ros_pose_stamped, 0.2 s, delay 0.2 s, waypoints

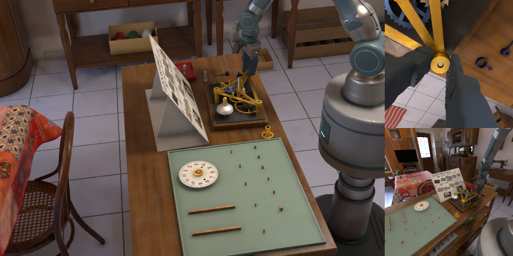R 445 -258 97, 4 -9 -99, 42 -90 10, 23. Base. Camera 555 1607 1242, 5 -79 -61, -100 -3 -5
pose: {position: {x: 0.4449, y: -0.2580, z: 0.0974}, orientation: {x: 0.975, y: 0.215, z: 0.010, w: 0.049}}
gripper: {position: 0.0227}
base: {forward: 0.0000, left: 0.0000, turn_left: 0.000}

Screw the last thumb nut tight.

pose: {position: {x: 0.4411, y: -0.2579, z: 0.0971}, orientation: {x: 0.994, y: 0.102, z: 0.004, w: 0.048}}
gripper: {position: 0.0000}
base: {forward: 0.0004, left: 0.0008, turn_left: 0.000}
